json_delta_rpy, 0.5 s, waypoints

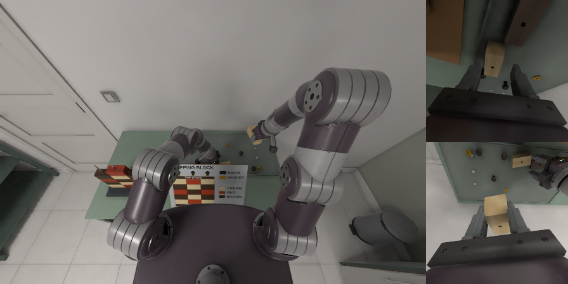R 460 -216 370, 32 9 -94, -26 97 0, 40. L 480 -35 88, 8 -37 -93, 97 22 0, 56. Base. Head 0 54. Camera 16 -1 961, 58 0 -81, 0 -100 0

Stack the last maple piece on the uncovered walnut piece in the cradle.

{"right": {"position": {"x": 0.2, "y": 0.2, "z": 0.3}, "rotation": {"roll": 0.0, "pitch": -0.1, "yaw": 0.0}, "grip": 0.31}, "left": {"position": {"x": -4.4, "y": -10.3, "z": -49.2}}, "base": {"forward": 0.0, "left": -0.1, "turn_left": 0.0}, "head": {"pan": 0.1, "tilt": 0.0}}
